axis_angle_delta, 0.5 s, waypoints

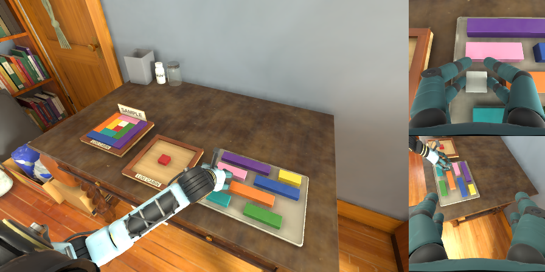R 535 -284 344, 32 73 -60, 94 -30 14, 112, tips 19 -66 131, 19 66 131, -19 66 131, -19 -66 131. L 512 173 36, 71 2 -70, 2 -100 0, 16, tips 19 17 129, 19 -15 129, -19 -24 131, -19 23 130. Base. Camera 128 35 582, 66 32 -67, 44 -90 0

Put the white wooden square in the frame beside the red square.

right position: 0.0 0.0 0.0
left position: 0.2 1.6 4.7; gripper: 2.9; thumb: 0.0 0.5 0.2; index: 0.0 -0.8 0.2; middle: 0.0 0.2 0.0; ring: 0.0 0.0 0.1
base: 0.0 0.0 0.0
